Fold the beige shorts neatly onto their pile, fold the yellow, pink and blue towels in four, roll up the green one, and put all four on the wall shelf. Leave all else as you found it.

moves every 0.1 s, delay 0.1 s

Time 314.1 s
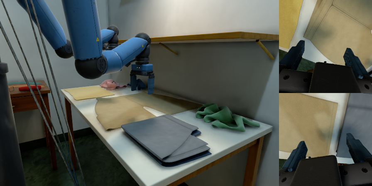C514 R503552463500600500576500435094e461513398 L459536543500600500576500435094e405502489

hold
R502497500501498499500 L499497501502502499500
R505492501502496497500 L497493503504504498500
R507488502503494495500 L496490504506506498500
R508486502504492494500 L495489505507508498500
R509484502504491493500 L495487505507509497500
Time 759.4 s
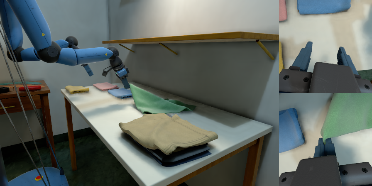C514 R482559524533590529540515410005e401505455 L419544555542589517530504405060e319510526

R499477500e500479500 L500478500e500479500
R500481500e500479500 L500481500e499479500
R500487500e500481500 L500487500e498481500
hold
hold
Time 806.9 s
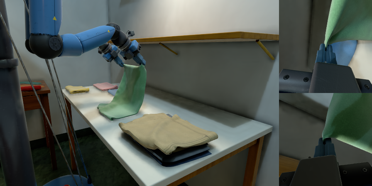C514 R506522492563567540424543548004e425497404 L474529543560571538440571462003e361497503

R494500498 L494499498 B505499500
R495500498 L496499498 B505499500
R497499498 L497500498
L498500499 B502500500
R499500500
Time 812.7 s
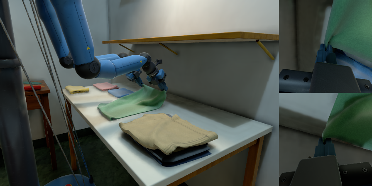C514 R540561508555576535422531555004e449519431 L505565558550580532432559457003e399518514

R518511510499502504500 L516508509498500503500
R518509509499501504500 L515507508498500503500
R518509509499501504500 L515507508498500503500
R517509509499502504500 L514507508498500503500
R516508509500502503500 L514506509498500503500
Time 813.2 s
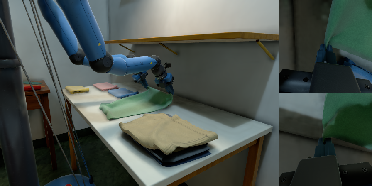C514 R550567513550581532422527556004e461514440 L514569563546584529429554455003e411513519

R515507508500501503500 L513505508498500503500
R514506507499501503500 L512504507499500503500
R514505507499501503500 L511504506499500502500
R513504507499501503500 L511503506498500502500
R511504507500501503500 L510502506498500502500
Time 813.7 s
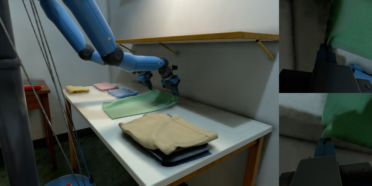C514 R558571518546584529422523558004e471507448 L521573567542587527426549454003e422507524

R510503506500501502500 L508502505499500502500
R506502503 L504501503
hold
hold
hold
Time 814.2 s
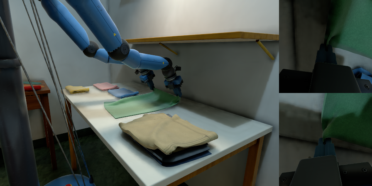C514 R562572520545585529422522559004e477502452 L525573569540588525425547453003e428503527

hold
hold
hold
R500500501 L500500500
hold
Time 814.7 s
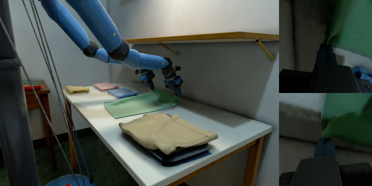C514 R562572520545585529422522559004e477502452 L524573569540588525425547453003e428503527

hold
hold
R499503499499501501500 L499502499499500501500
R498507498499501502500 L499506499498500502500
R497508498499501503500 L498508499498500503500
R497509497499501504500 L496508498498500503500
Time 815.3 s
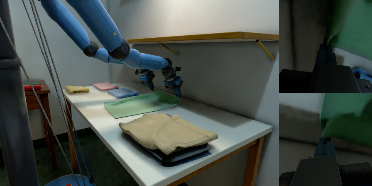C514 R561574520544585527422521559004e478501453 L524574569539589524425546452003e429502527

R496509497499501504500 L494508497498500503500
R495509496498501504500 L492509496498500504500
R493509496498501504500 L490509495497500504500
R492509495498501503500 L489509494497500504500
R493508495499501503500 L488508494498500503500
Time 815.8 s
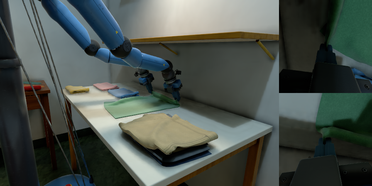C514 R559579518538589524422517560004e480499455 L521579567533592521422539451003e430501528

R494507496499501503500 L489507494498500503500
R494506496499501503500 L491505495498500503500
R495504497499500503500 L492504495
R496504497499500502500 L493504496499500502500
R497503497499500501500 L494503497499500502500
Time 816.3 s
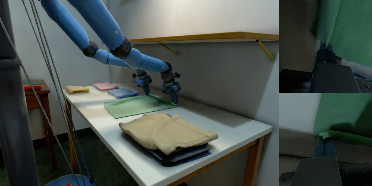C514 R556583516534591522422515560004e479499455 L516583564529594518421534449003e427503527

R497502498499500501500 L497501499
hold
hold
hold
R502501501500500500500 L503501502
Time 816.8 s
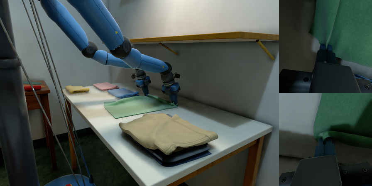C514 R555583515533592521422515560004e479500455 L514584564528595517420532449003e427504526

R504501503501499499500 L506501504500500500500
R506501503501499498500 L508501505
R506501503501499497508 L508501505501500499508
R505501503502499497500 L508501504
R504501502502499497510 L508501503502500499510
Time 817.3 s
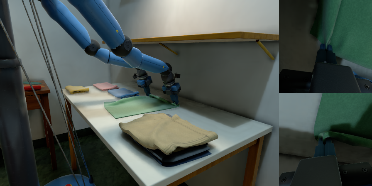C514 R557583517536591522421516559005e480498456 L517584565529594518421534450003e431501528

R504500502501499497506 L508500503502500498506
R503500502501498497505 L507499502502500497508
R502499502501498497500 L508498502502500496500
R502499501501499497514 L507498501502500496508
R501500501501499497500 L507498501502500496500
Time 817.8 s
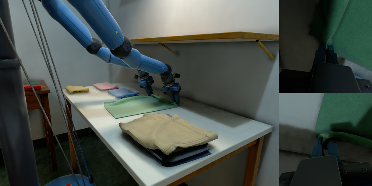C514 R558583518540588525421519558011e480499455 L521584567533592521422539451009e433499528

R501499501501499497500 L507498500502500497500
L504499499502500498500
hold
L500500500
hold
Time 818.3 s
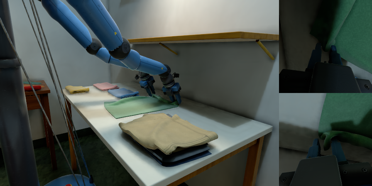C514 R559583518542587526421521557028e478501454 L524583567537590524424544452021e433499528

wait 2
B502500500
B507500500
B515500500
B521500500
B524500500
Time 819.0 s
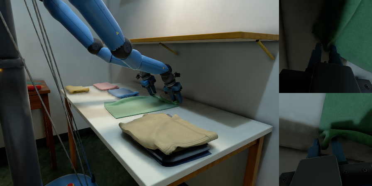C514 R560582519542587527421521557028e481501455 L526582568537590524424544452021e435499529

B523500499
B520500499
B514500500
B507500500
hold
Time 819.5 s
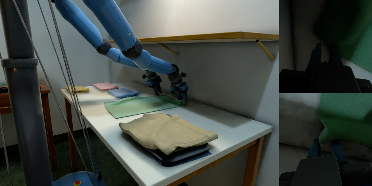C514 R572583526542587526421521557028e490501462 L537583575537590524424544452021e445499535

hold
hold
hold
hold
R500498500499499500500 L500498500
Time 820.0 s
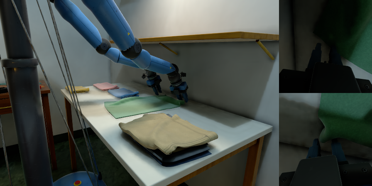C514 R571583525542587526421521557028e491501462 L536583574537590524424544452021e445499535

R498494499499497499500 L498494499501501500503
R497492498499496498500 L497492498501501499500
R496493497499497498500 L497492497
R496493498499497498500 L497492497
R495494498498496499500 L497493497501501500500
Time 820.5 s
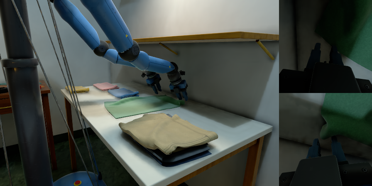C514 R570580525543586527419524553028e488503459 L535580574538589524424545453024e442502534

R495493498498495499500 L496493498
R495493497498495498500 L495493497501501499503
R493493496498495498500 L494493496501501499500
R492493495497493497503 L493494495501502499500
R491495495493485495500 L492494495501504501500
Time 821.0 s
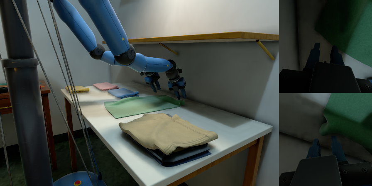C514 R567576523543586527415529544028e484507456 L533576572539589525423546456027e437506532

R489496494488476494505 L491495494502506502504
R486496493486470493500 L489496493503506503500
R484496492486469493504 L486496492503507503500
R482496490485468492500 L483496490502508503500
R479496489484467492500 L482496489502508503504
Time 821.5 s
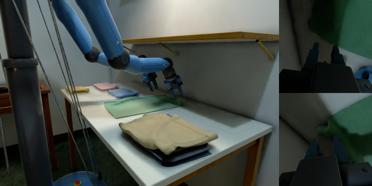C514 R560574519540587528411544490035e477512451 L526574568538589524417545467031e430511529

R477496488484467492500 L481496488503507503500
R476496488484466492503 L479497487503507503500
R476497487483465492500 L479497487502508503500
R476497488483465491500 L479497488502508503504
R477497488483464491500 L479497488503508503500
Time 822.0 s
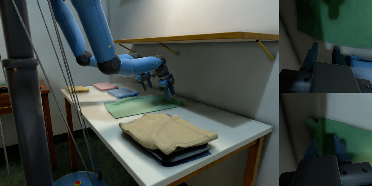C514 R547572513537590525446542427038e468516444 L515572561537590523411541482039e419516524

R478497488483463492503 L479497488503509504500
R479496490483459492500 L480496488503511505500
R479496491483454491500 L481496488502512505500
R478497491484452492500 L481497488502512505500
R478497491484452492500 L480497488502513506503
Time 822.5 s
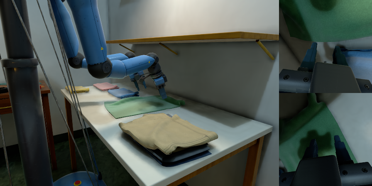C514 R534570507533591524522517404041e460519437 L504570555534592520406534502039e408519521

R478497491484452492500 L480497488502513506500
R478497491483452492503 L480497489502513505505
R480497491483452492500 L480497490502513505500
R481497491484452492504 L482497490502512506500
R483497492484453493500 L484497490502512506500
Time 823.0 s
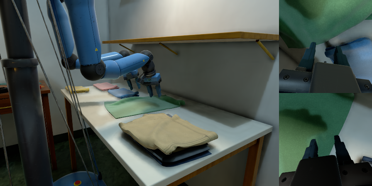C514 R523568502526594521590485459045e454520431 L493568549529594517407524527044e400520518

R484497492484454493500 L485497491502512506500
R487497493485455493500 L486497492502512505500
R489497493486456493500 L488496493502512505500
R490497493489460495500 L489496494500511505500
R490496494491463498500 L491496494499509504500
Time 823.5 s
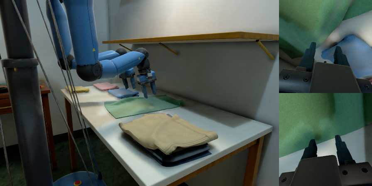C514 R515566498523596515584473546045e451521429 L486566544523596514414513548044e395521517

R491496495492465499500 L492497495499508504500
R492496496493467499500 L493497495500508504500
R493496496494468499500 L493496495500508504500
R493497496493469500500 L493496495499508504500
R494497496493471500500 L494496496499507504500
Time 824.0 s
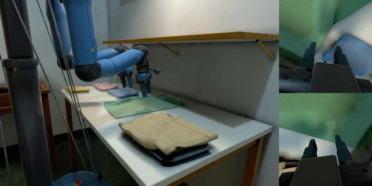C514 R510564495515598514538481590045e450521427 L481564542518598510422508562044e394521516

R495496496494472499500 L495496497499507504500
R495496497495473499500 L495497497499507504500
R496497497495474500500 L495497498499506503500
R497497497495476500500 L497497498500506503500
R497497498495478499500 L497497498500506503500
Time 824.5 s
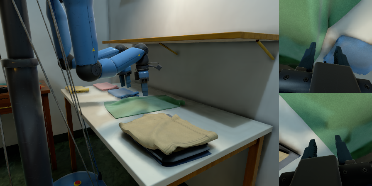C514 R508563494510599509488492599045e451521428 L478562540512599507430504571044e395521517

R498497498495479499500 L497497498499505503500
R498497498496481500500 L498497499499504502500
R498498499498489500500 L499498499500503501500
hold
R500500500
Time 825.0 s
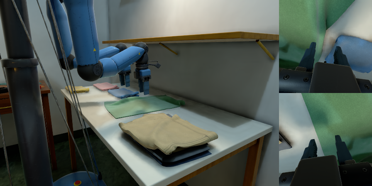C514 R507561493509599506459498591045e452521429 L477561539509599505435502576044e397521517

hold
B499500500
B491500500
B477500500
B463499500
R495497497500500499500 B452499500
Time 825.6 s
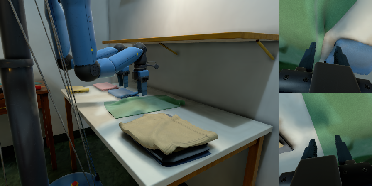C514 R503562490508600505459498591045e448521427 L473562537508600505435501576044e393521515

R495497496 B446499500
R497498498 B445499500
B451499501
B462499501
B476499500
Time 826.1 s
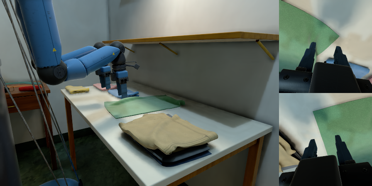C514 R477561474509599506459499591045e425521412 L448561520509599506435502576044e370521499

hold
hold
hold
hold
hold
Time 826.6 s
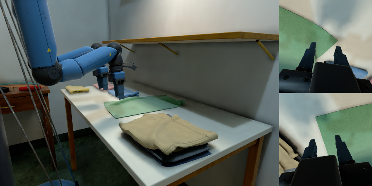C514 R476562472509599505459499591045e420521409 L446562519509599505435502576044e365521496

hold
hold
hold
hold
R499507501499501501500 L503508506499502501500
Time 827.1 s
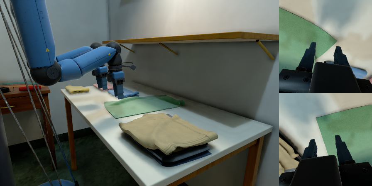C514 R475561472509599505459499591045e420521408 L445561518509599506435502576044e365521496

R496514500499502502497 L504515510499504502497
R494519500499502503500 L504519512499506503500
R494522501498503503500 L505521512499507503500
R495524501498503503500 L504524511498507504500
R496524501498503504500 L504525510498507504500
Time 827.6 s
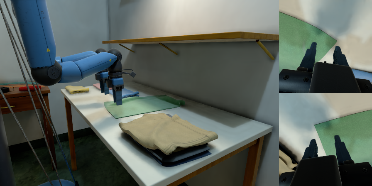C514 R473571472504600502463500593042e420521409 L448571524504600502443500582041e369520498

R497523500499503503500 L503524507499506502500
R498522500499502502500 L502522504499505501500
R498519500500501501500 L500518502499504501500
R499515500500501501500 L500514501500503501500
R499508499 L500508500
